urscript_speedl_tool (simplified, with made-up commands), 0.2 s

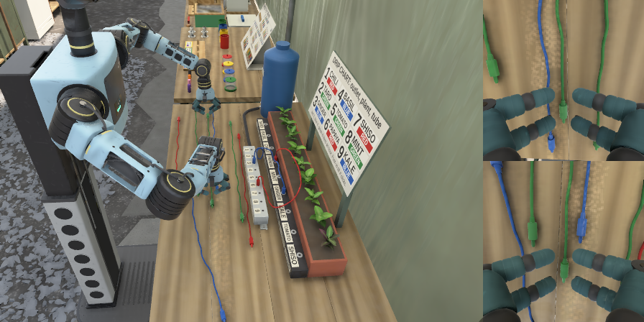R -79 888 909, -2 99 14, 99 0 16, 17, tips 19 -16 109, 19 17 109, -19 16 109, -19 -17 109. L -130 888 1421, 6 99 -8, -100 6 -6, 17, tips 19 16 109, 19 -16 109, -19 -17 109, -19 16 109. Base. Camera 926, 2 63 77, 100 -3 0

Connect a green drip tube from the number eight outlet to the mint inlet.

right: speedl(in_tool([-0.003, 0.005, 0.012, 0.00, 0.00, 0.02]), a=5)
right: rq_move(216)
right: set_thumb([0.000, 0.000, 0.000])
right: set_index([0.000, 0.000, 0.000])
right: set_middle([0.000, 0.000, 0.000])
right: set_ring([0.000, 0.000, 0.000])
left: speedl(in_tool([-0.005, -0.002, 0.015, -0.02, -0.09, -0.01]), a=5)
left: rq_move(217)
left: set_thumb([0.000, 0.000, 0.000])
left: set_index([0.000, 0.000, 0.000])
left: set_middle([0.000, 0.000, 0.000])
left: set_ring([0.000, 0.000, 0.000])
set_base([0.000, 0.000, 0.00])
